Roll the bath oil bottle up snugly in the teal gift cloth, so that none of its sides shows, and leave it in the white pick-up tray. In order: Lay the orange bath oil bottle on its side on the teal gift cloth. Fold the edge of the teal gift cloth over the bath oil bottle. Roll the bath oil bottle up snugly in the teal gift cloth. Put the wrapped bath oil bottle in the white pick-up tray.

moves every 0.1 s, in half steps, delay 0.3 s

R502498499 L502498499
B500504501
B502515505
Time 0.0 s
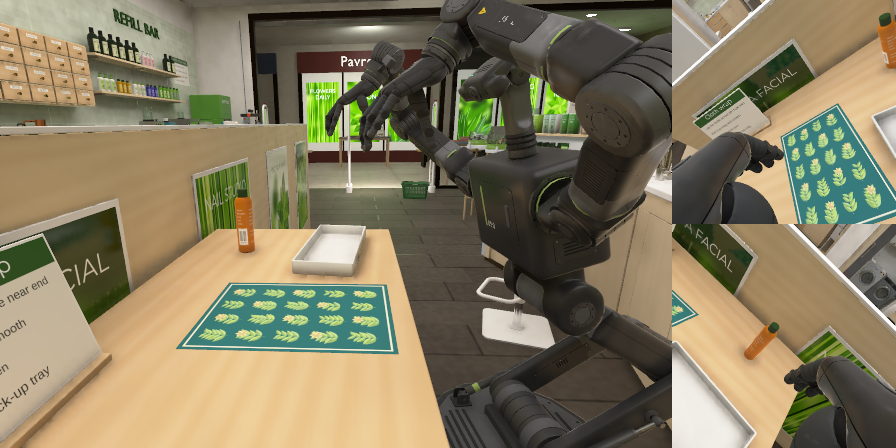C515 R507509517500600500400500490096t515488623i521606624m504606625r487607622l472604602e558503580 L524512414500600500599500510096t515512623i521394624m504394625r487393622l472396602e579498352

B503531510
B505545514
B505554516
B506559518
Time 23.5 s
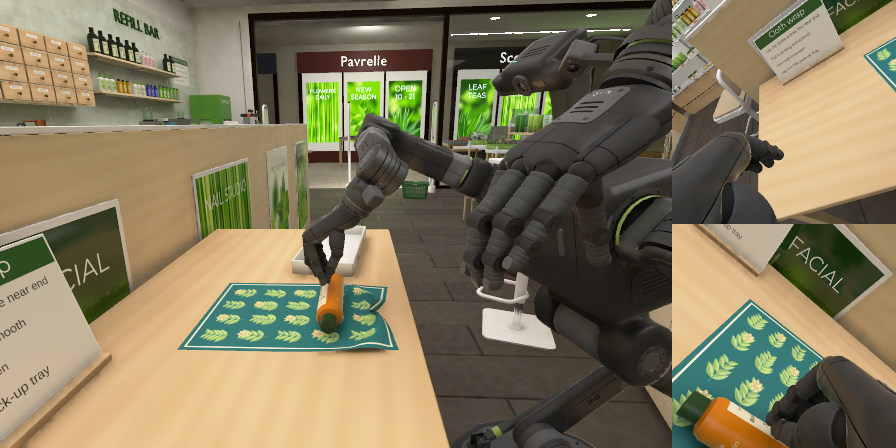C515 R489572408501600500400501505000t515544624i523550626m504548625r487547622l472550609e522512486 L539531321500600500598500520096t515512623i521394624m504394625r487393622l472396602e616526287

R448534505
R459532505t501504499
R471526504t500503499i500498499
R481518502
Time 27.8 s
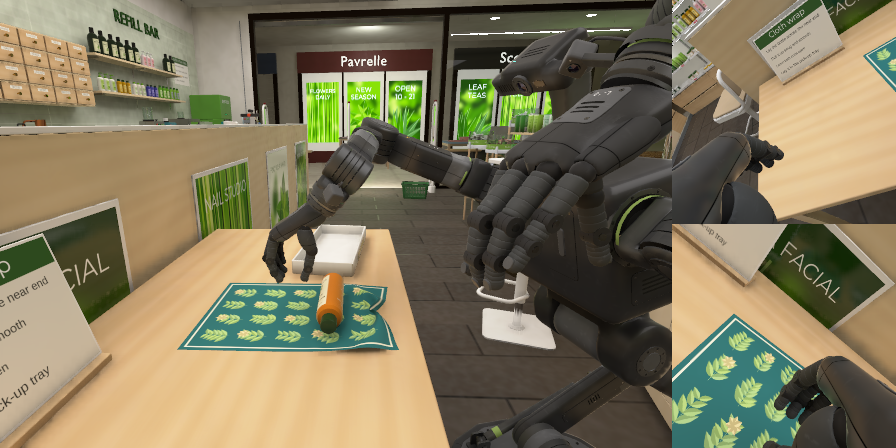C515 R477571409500600500400499505031t515524624i521570626m503570626r488569622l473572609e521514485 L539531321500600500598500520096t515512623i521394624m504394625r487393622l472396602e616526287

R600504499
R595510498e506484484
R582518498e505486476
R562524497
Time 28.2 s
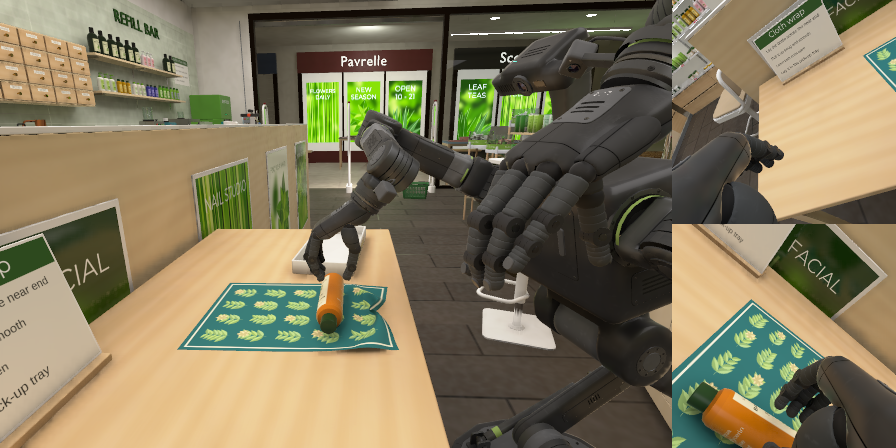C515 R494570408499600500400499505032t515523624i521570625m503571626r487571622l473573609e523510486 L539531321500600500598500520096t515512623i521394624m504394625r487393622l472396602e616526287

R541530500
R520534502
R505528502
hold
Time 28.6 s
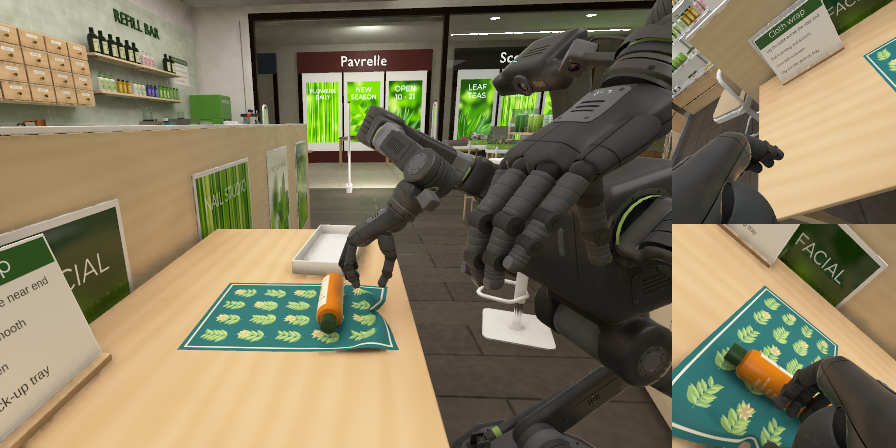C515 R512574407500600500400500505033t515523624i521570625m503571626r487571622l473573609e524507483 L539531321500600500598500520096t515512623i521394624m504394625r487393622l472396602e616526287

hold
hold
hold
hold
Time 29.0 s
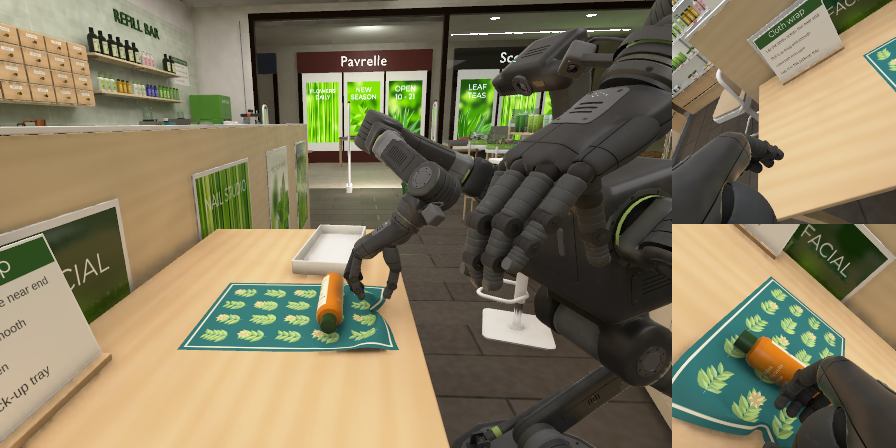C515 R513579407500600500400500505033t515523624i521570625m503571626r487571622l473573609e522510481 L539531321500600500598500520096t515512623i521394624m504394625r487393622l472396602e615526287

R499508503
R500518504
R500526504
R501528502
R501528502
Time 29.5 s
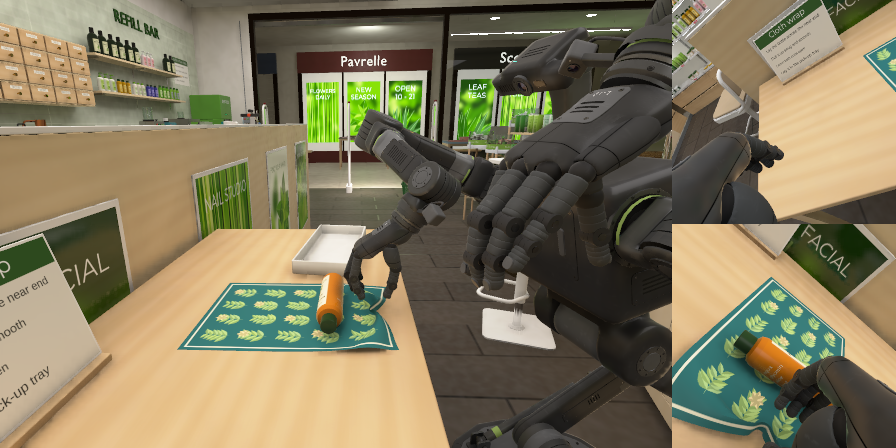C515 R513580407500600500400500505033t515523624i521570625m503571626r487571622l473573609e522510481 L539531321500600500598500520096t515512623i521394624m504394625r487393622l472396602e616526287

R501522502
R501514502
R501506502
Rm501500500
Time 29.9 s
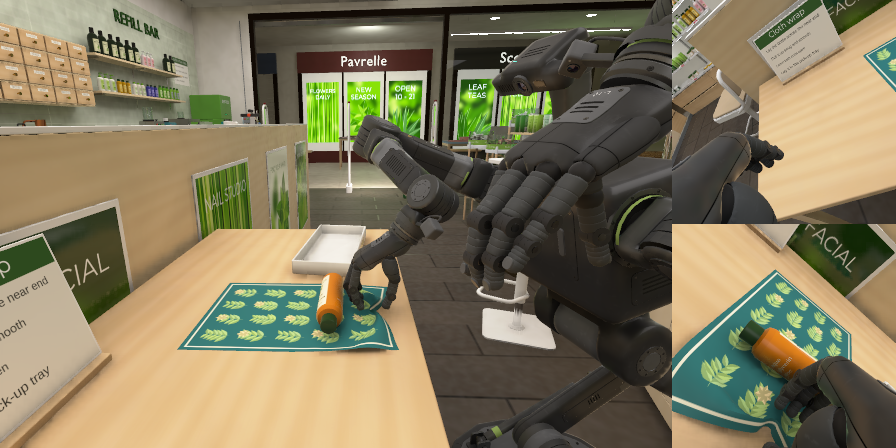C515 R513585407500600500400500505033t515523624i521570625m503571626r487571622l473573609e521513480 L539531321500600500598500520096t515512623i521394624m504394625r487393622l472396602e616526287

hold
hold
Rt500501500i500501500
hold
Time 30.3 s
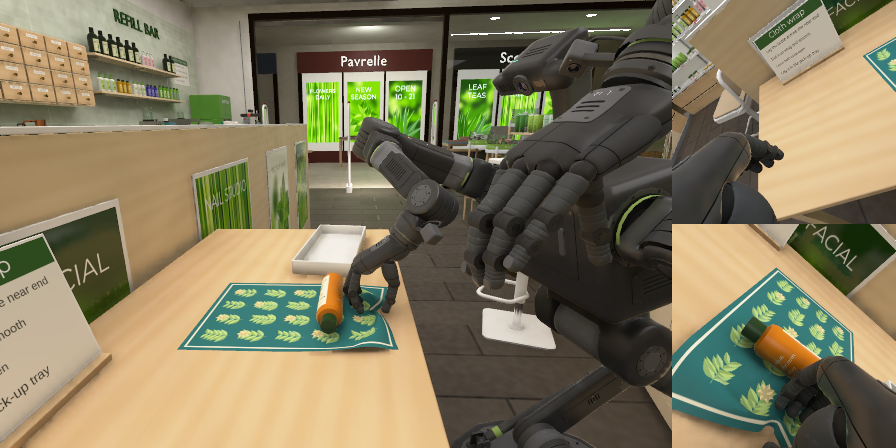C515 R513587407500600500400500505032t515523624i521570625m504570625r487571622l473573609e521514480 L539531322500600500598500520096t515512623i521394624m504394625r487393622l472396602e616526287

Rt500503500i500498500m500498500r500497500l500498500
R499504503t500505500i500496500m500495500r500495500l500495500
R494504502r500495500
R491504504i500496500m500495500r500495500l500495500
R491502504t500506500i500496500m500495500r500495500l500495500
R489502505i500496500m500495500r500495500l500495500
R488502503t500507499i500496500m500495500r500495500l500495500
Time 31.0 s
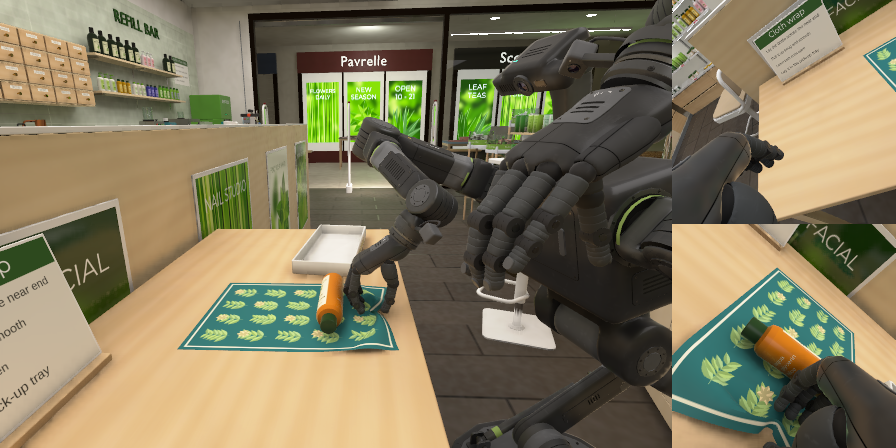C515 R512587407500600500400500505028t515523625i521567625m504566625r487566622l473569609e521514480 L539531321500600500598500520096t515512623i521394624m504394625r487393622l472396602e615526287

R488504503t500508499i500496500m500495500r500495500l500495500
R491502504i500496500m500495500r500494500l500495500
Rt501506500i500496500m500495500r500494500l500495500
R497502503t500506500i500496500m500495500r500494500l500495500
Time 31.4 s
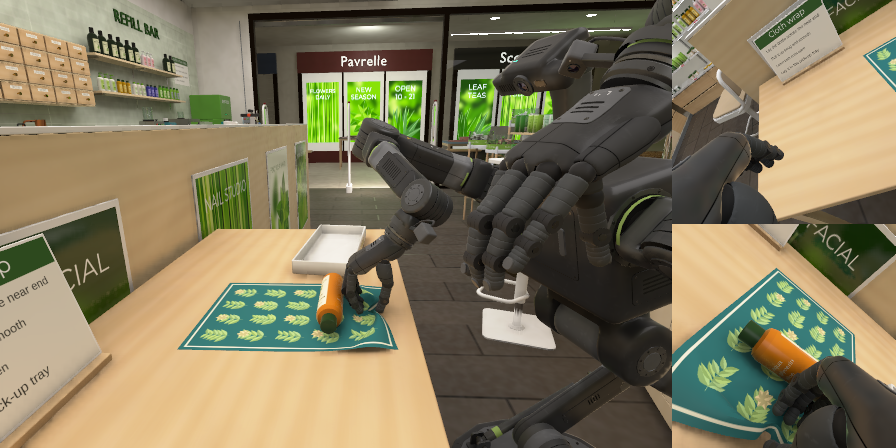C515 R510587407501600500400501505020t515526625i521562625m504560625r487561622l472563609e520514481 L539531321500600500598500520096t515512623i521394624m504394625r487393622l472396602e615526287

Rt500506500i500496500m500495500r500494500l500495500
Rt500508499i500496500m500495500r500494500l500494500
Rt501509499i500496500m500495500r500495500l500494500
Rt501509499i500496500m500495500
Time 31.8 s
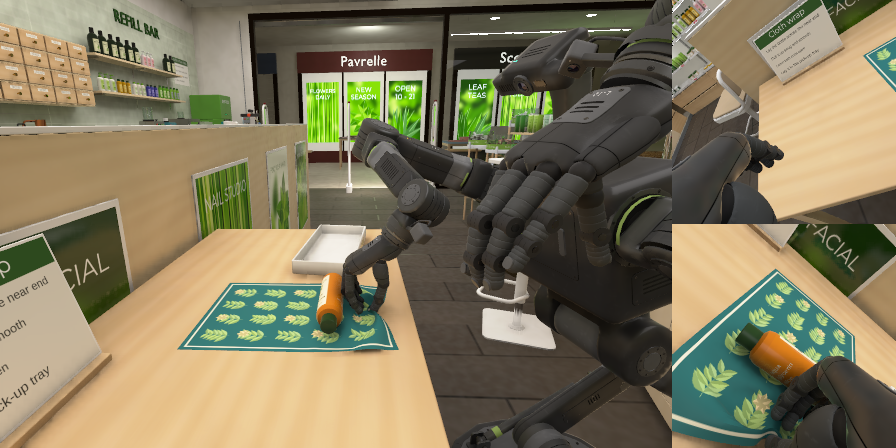C515 R509587407501600500400501505011t515530625i521557625m504554625r487554622l472557609e520515481 L539531321500600500598500520096t515512623i521394624m504394625r487393622l472396602e615526287

Ri500495500
Rt500507500i500495500
R501498502t500508500i500495499
R502496504t500509499
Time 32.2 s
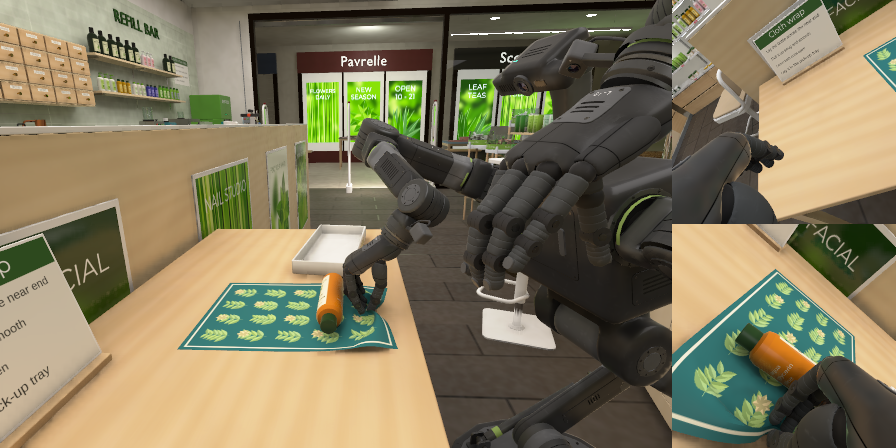C515 R509587407501600500400501505001t515535625i521553625m504549625r487548622l472551610e520515481 L539531321500600500598500520096t515512623i521394624m504394625r487393622l472396602e615526287

R500492504m500498499
R497484503501500502500t501516494i499493497m500495497
R497478503t502523490i498488495m500493496
R497478503t503526488i498486494m501492495
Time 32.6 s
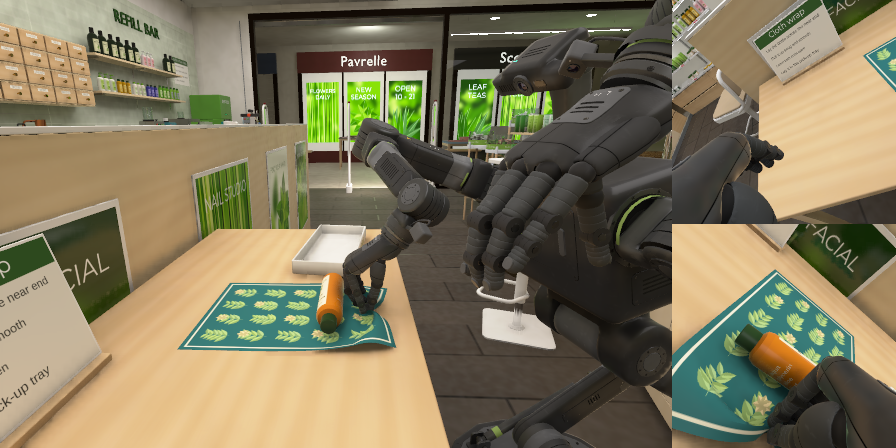C515 R509587407500600500400500505000t515538626i522550625m504548626r487547622l472549609e520514481 L539531321500600500598500520096t515512623i521394624m504394625r487393622l472396602e615526287

R497482503m501492496
Rt503524490
Rt502521491i497489495
R501498502
